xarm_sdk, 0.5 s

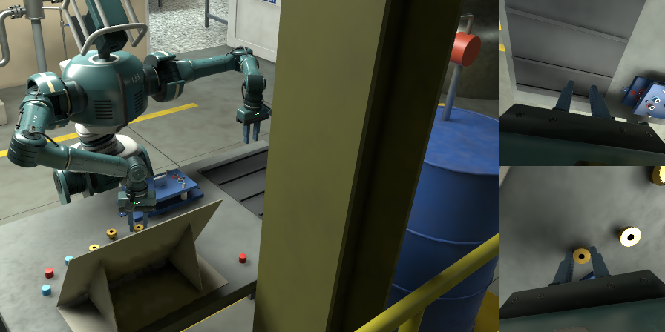R 417 -111 22, 0 -1 -100, -50 -87 1, 31. L 358 382 168, -1 0 -100, -1 -100 0, 30. Base. Camera 1640 -743 1041, -65 57 -50, 63 77 6
right.set_servo_cartesian([417.3, -110.7, 21.6, 179.6, -0.3, -29.9])
right.set_gripper_position(239)
left.set_servo_cartesian([358.2, 381.9, 168.3, 179.9, 0.4, -0.6])
left.set_gripper_position(232)
base.move(0.0, 0.0, 0.0)

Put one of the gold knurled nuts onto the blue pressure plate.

right.set_servo_cartesian([416.7, -109.7, 39.1, 179.6, -0.3, -29.8])
right.set_gripper_position(185)
left.set_servo_cartesian([358.2, 382.0, 168.5, 179.9, 0.4, -0.6])
base.move(0.2, 0.0, 0.0)
